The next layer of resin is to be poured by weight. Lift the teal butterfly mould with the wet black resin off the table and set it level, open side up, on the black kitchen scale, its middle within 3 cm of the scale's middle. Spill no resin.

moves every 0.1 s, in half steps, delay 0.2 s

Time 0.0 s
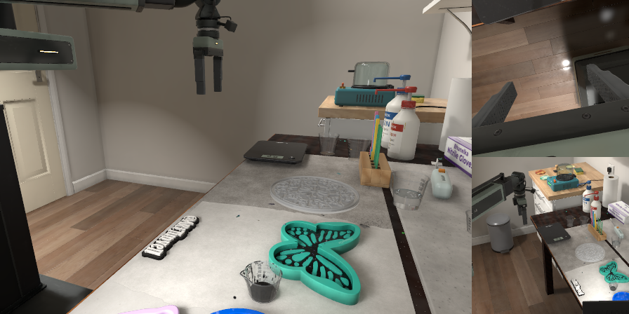C517 R483517483500600500466500406110e459450474

hold
R505500484500506500500
R514500458500514500500
R526500425500524500500
R536500397500534500500
R543500382500540500500
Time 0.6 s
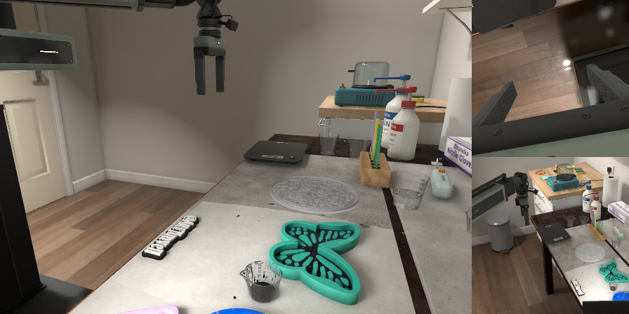C517 R486517474500600501457500410110e462450467

R544500378498542499500
R542500377498540499500
R542500379498540499500
R544500378497542500500
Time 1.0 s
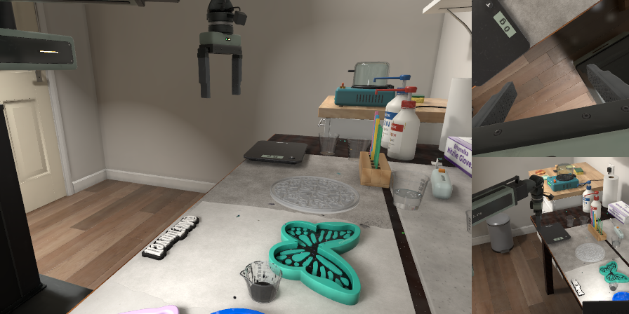C517 R496517448500600501431501427110e470450445

R544500378497542500500
R544500378498540499500
R544500378498540499500
R544500378498542499500
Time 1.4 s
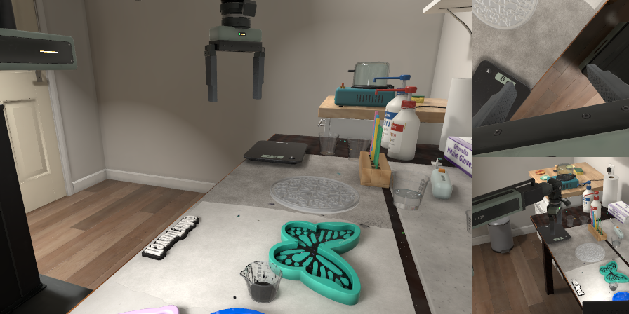C517 R505517421500600501412500453110e480450422

R544500378498542499500
R544500378497540500500
R544500378497540500500
R544500378498540499500
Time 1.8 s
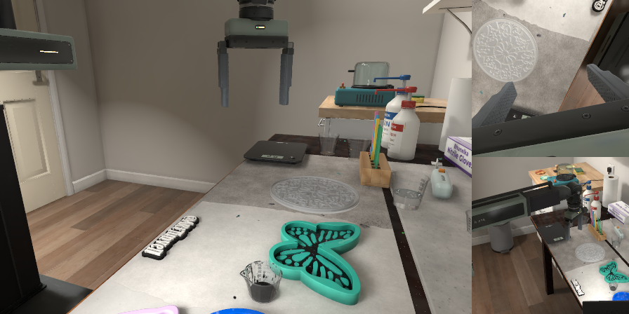C517 R513517397500600501402500479110e487450405

R542500379498540499500
R542500379498540499500
R544500378498542499500
R537500393498536499500
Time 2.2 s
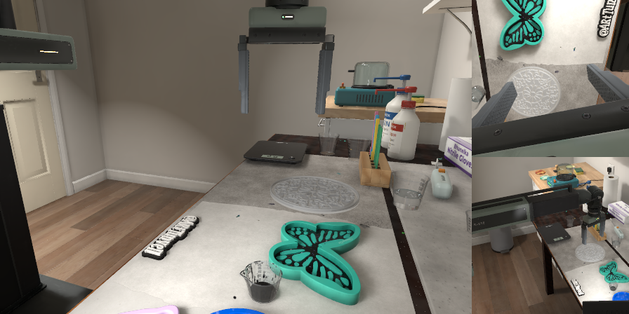C517 R524517366500600501401500514110e500450375

R529500421498526499500
R516500455497516500500
R506500482
R501500498498500499500
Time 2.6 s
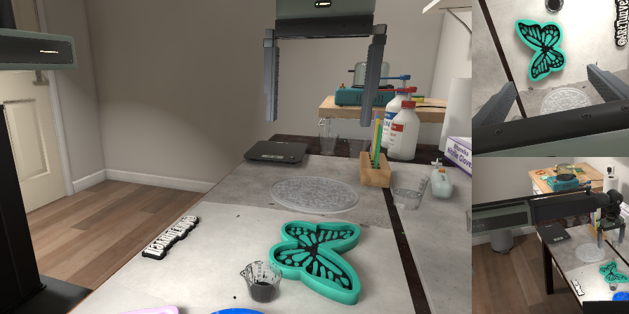C517 R530517348500600501406500535110e508450359

hold
hold
R498500493
R492500484500502500500
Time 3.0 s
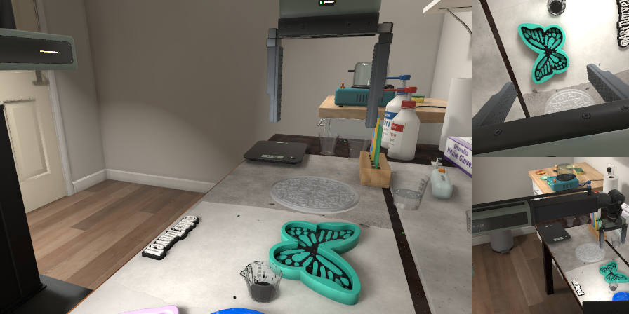C517 R530517348500600500406500535110e507450359

R492500484
hold
hold
hold
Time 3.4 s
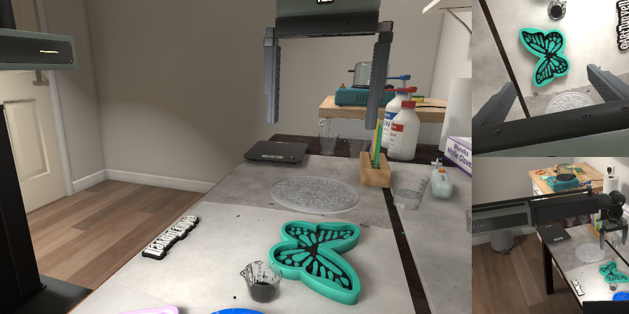C517 R529517345500600500407500536110e506450357

R500502500
R500512500e500512500
R500526500e500526500
R500538500e500538500
R500548500e500542500
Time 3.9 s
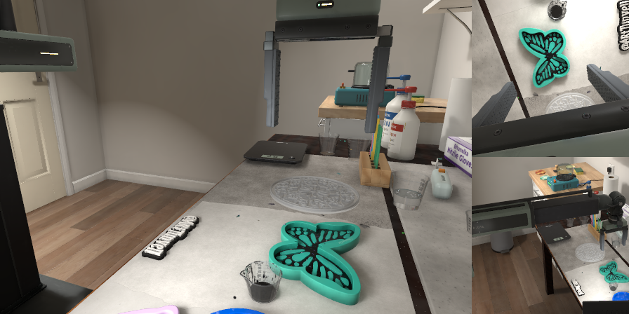C517 R529520345500600500407500536110e506453357

R500556500e500544500
R500556500e500544500
R500556500e500542500
R500554500e500542500
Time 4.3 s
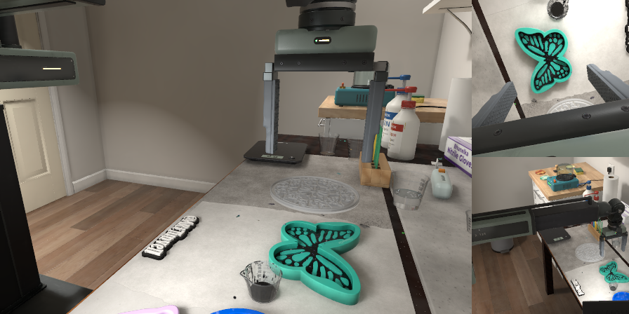C517 R529530345500600500407500536110e507463357

R500556500e500542500
R500554500e500542500
R500556500e500542500
R500556500e500542500
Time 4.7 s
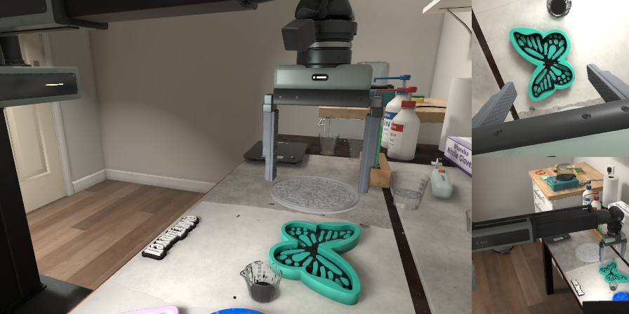C517 R529540345500600500407500536110e507473357

R500556500e500542500
R500556500e500542500
R500554500e500542500
R499550502e500542500
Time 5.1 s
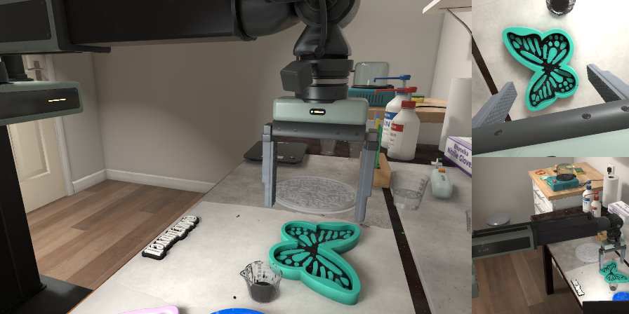C517 R529550345500600500407500536110e507483357

R499542502e500542500
R500526500e500526500
hold
hold
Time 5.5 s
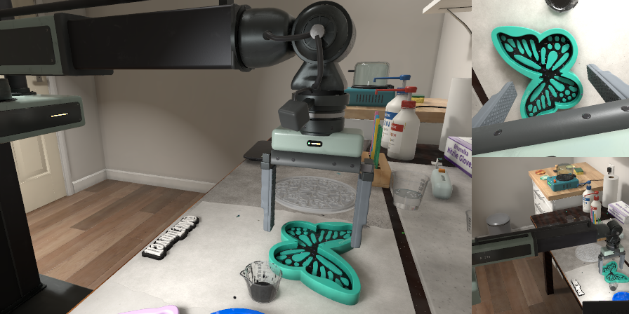C517 R529558345500600500407500536110e506490357

hold
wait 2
R500502500
hold
R500504500
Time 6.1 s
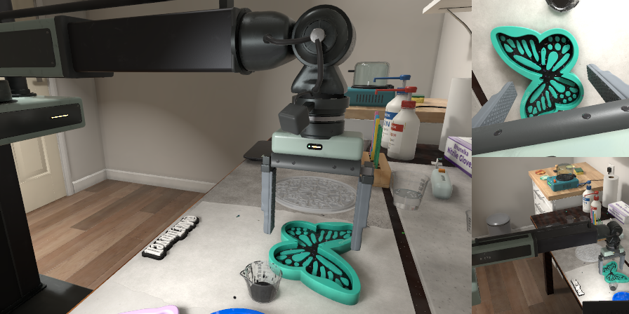C517 R529558345500600500407500536110e507491357

R500506500
R500508500
R500508500
R500508500
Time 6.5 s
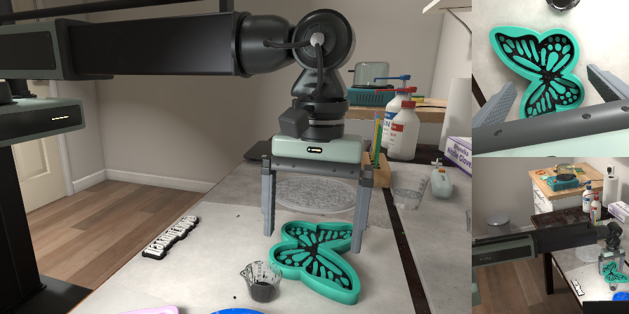C517 R529560345500600500407500536110e507493357

R500508500
R500508500
R500508500
R500508500
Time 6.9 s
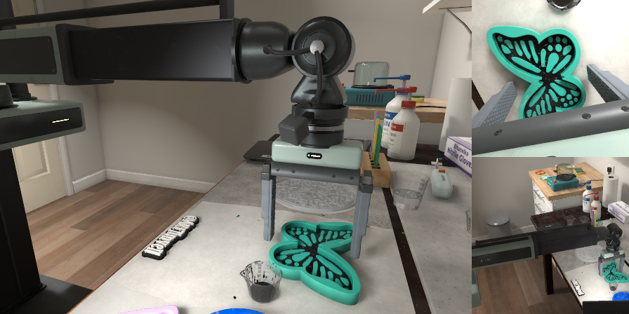C517 R529562345500600500407500536110e507495357

R500506500
R500504500
R498504499
hold
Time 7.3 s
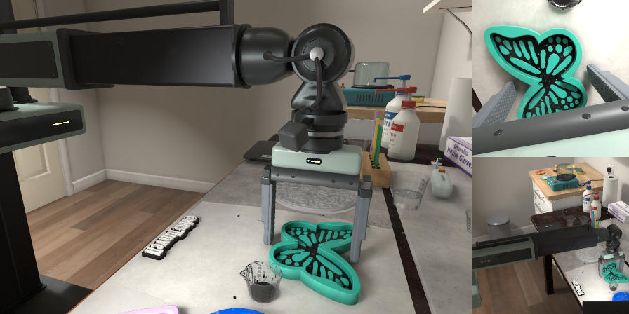C517 R529563345500600500407500536110e507496357

hold
hold
R500500500500500500470
hold
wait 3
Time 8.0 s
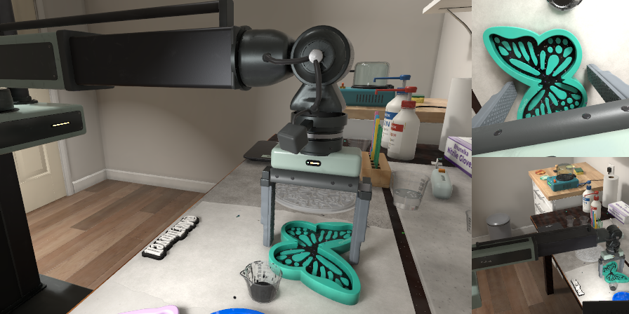C517 R529563345500600500407500536098e506496357

hold
hold
hold
R500498500
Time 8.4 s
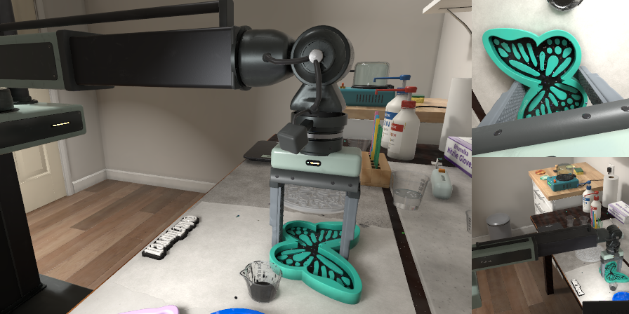C517 R529563345500600500407500536083e506496357

R500486500e500488500
R500470500e500470500
R499454502e500460500
R499448502e499456502
R500448500e500456500
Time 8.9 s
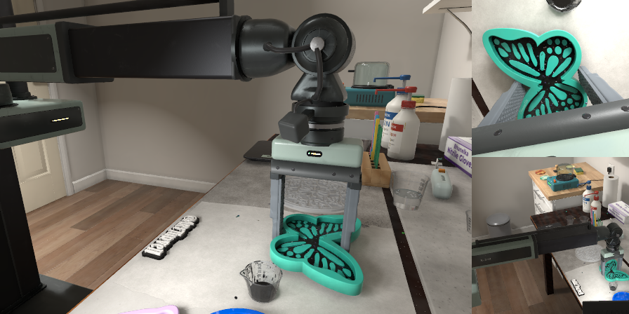C517 R529558345500600500407500536083e506491357

R500458500e500460500
R500474500e500476500
hold
hold
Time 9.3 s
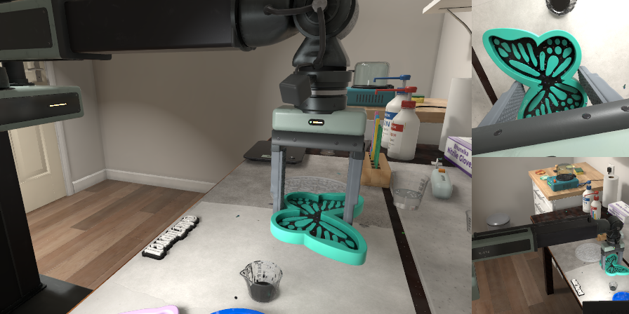C517 R529550345500600500407500536083e506484357

hold
hold
R500500513500496500500
R501500528500490500500
R502500551500482500500
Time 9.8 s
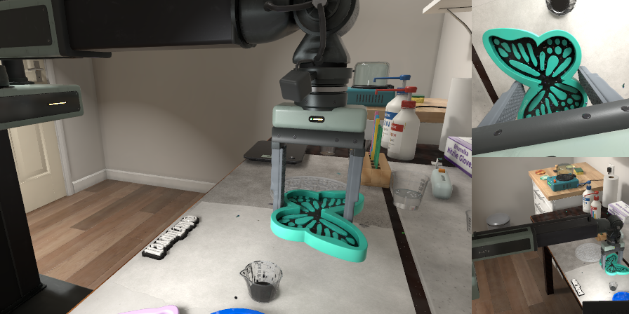C517 R529550345500600500406500535083e507483358

R502500571500474500500
R501500586500470500500
R502500591500466500500
R504500595500464500500
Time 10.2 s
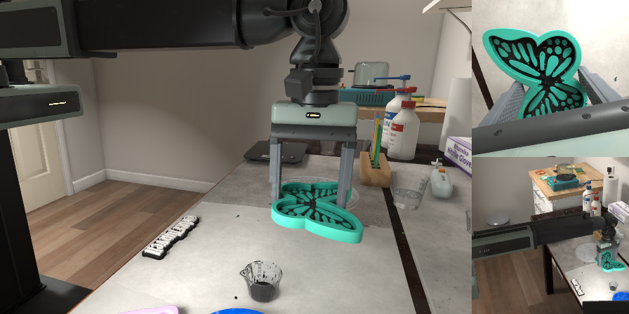C517 R530550356500600500403500523083e506483367

R503500597502466501500
R503500597502466501500
R504500595503466500500
R504500595501466498500
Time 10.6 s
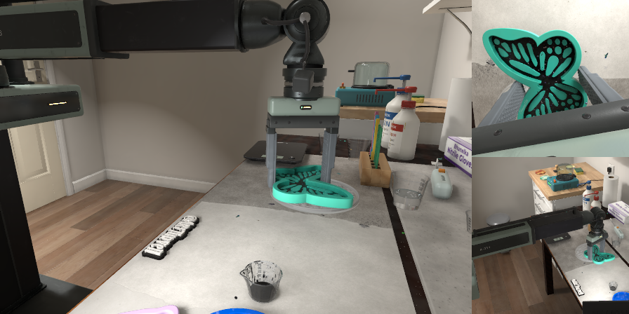C517 R530550380500600500400500493083e506483390

R502500594500466500500
R501500596500466500500
R503500597502466501500
R504500595502466501500
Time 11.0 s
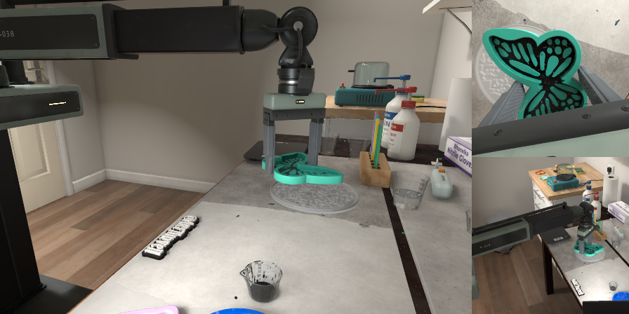C517 R531550401500600499406500467083e506483409

R504500595501466498500
R502500594501466498500
R502500594502466501500
R502500594502466501500
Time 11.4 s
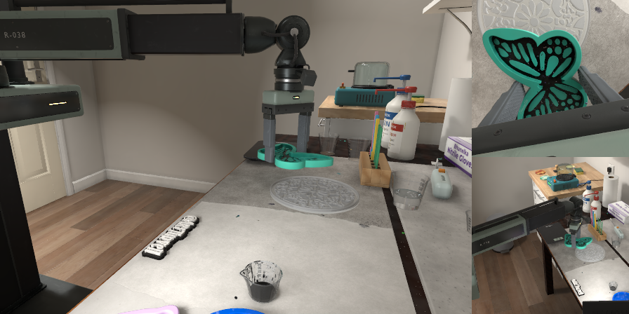C517 R532550422501600500418500443083e506483427

R503500597501466498500
R503500597501466498500
R504500595502464501500
R504500595502464501500
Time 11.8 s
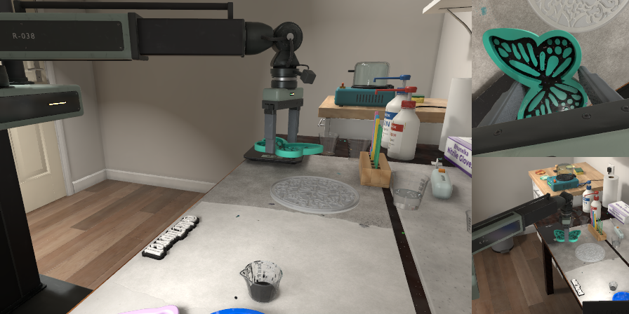C517 R532550444501600500436500423083e507483445

R502500594500466500500
R502500588500470500500
R503500577503474500500
R502500554503480500500
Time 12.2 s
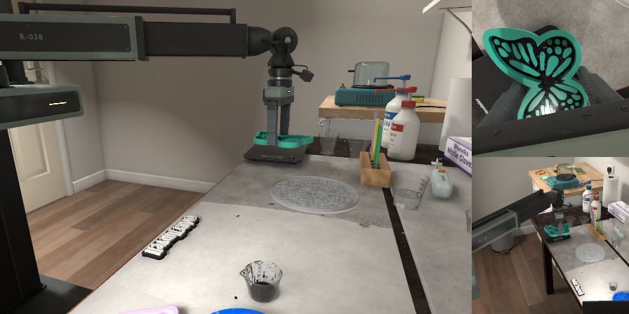C517 R533550465500600499459500409083e508483463

R501500536500486500500
R500500517
hold
hold
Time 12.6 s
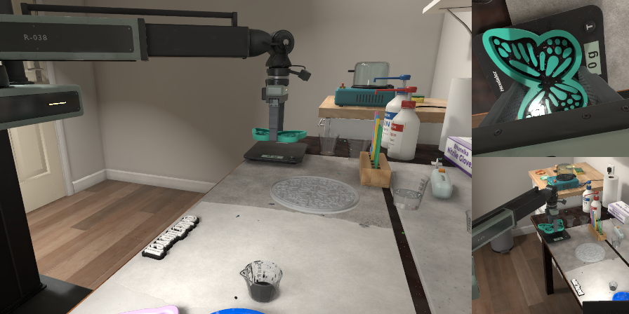C517 R533550475500600500471500404083e509483470

R500500500
hold
R500510500e500512497
R500524500e500526497
R500536500e500536497
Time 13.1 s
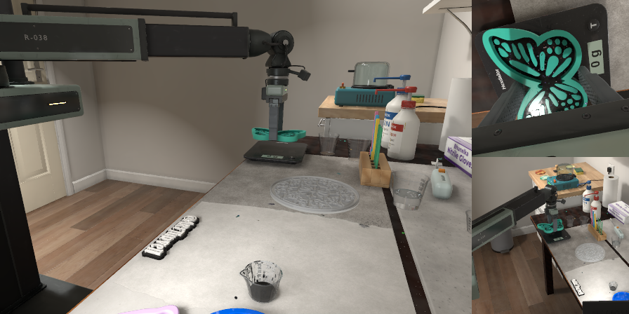C517 R533550476500600500471500404083e509483471

R500534500e500536497
R500520500e500522497
Re500508497
hold
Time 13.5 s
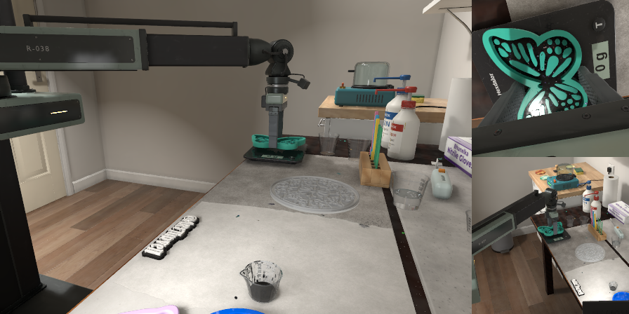C517 R533556476500600500471500404083e509489471

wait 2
R500500500
R500502500
R500504500
R500504500
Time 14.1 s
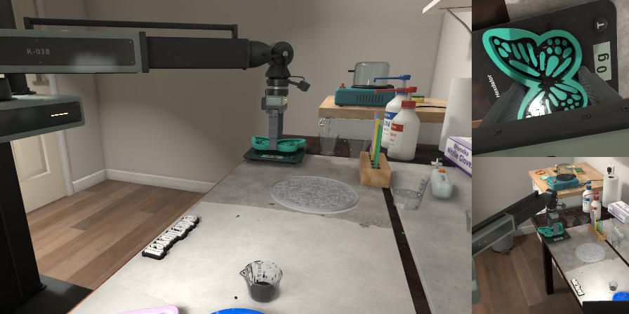C517 R533557476500600500471500404083e509490471

R500506500
R500508500
R500508500
R498506499
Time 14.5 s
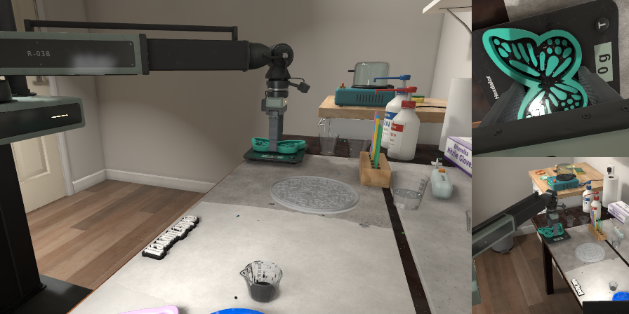C517 R534559476500600500471500404083e509492471

R500498500
hold
hold
hold
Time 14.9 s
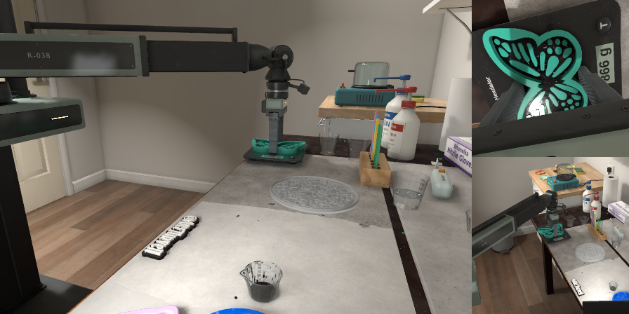C517 R534559476500600500471500404083e509492471

hold
R500500500500500500527
hold
hold
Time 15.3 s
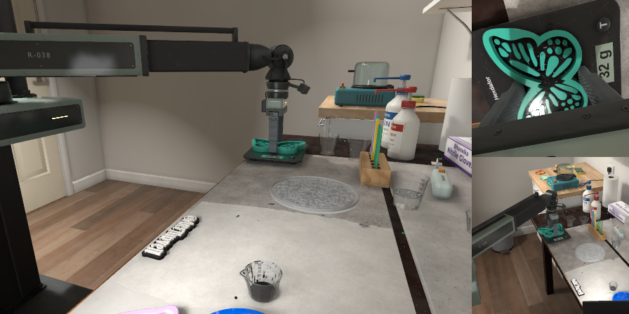C517 R534559476500600500471500404083e509492471

hold
hold
hold
hold
